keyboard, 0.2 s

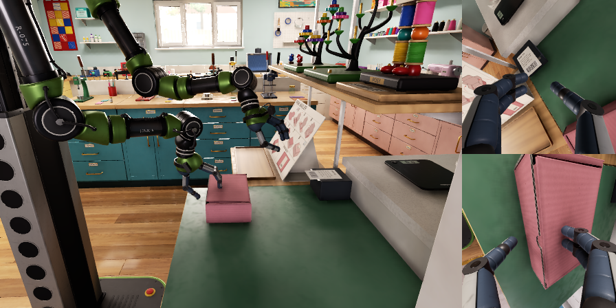R -86 451 859, 50 86 4, 86 -50 1, 71, tips 0 -44 145, 12 43 146, -12 44 146. L 160 297 898, 69 72 1, -53 51 -67, 36, tips 0 27 146, 12 -26 147, -12 -26 146. Base. Camera 514, -1 35 94, 100 1 0

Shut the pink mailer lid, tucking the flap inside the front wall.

R> a1 r11 s2 x3 index 0 -1 1 middle 0 -1 0 L> d20 r25 w11 i11 e7 l6
